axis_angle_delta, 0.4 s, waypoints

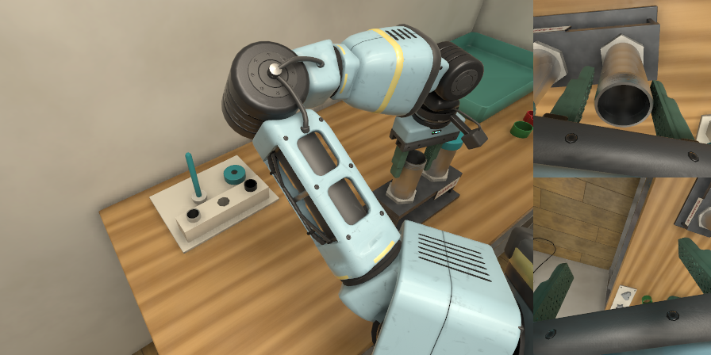R 432 6 400, 0 0 -100, 0 100 0, 110. L 428 295 161, 0 2 -100, -66 75 1, 57. Base. Camera -130 334 643, 62 32 -71, 42 -91 -4

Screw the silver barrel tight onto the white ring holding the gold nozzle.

right position: 0.0 0.0 0.0
left position: 0.0 0.0 -0.1; rotation: -0.05 -0.01 1.00 6.1; gripper: 4.1
base: 0.0 0.0 0.0
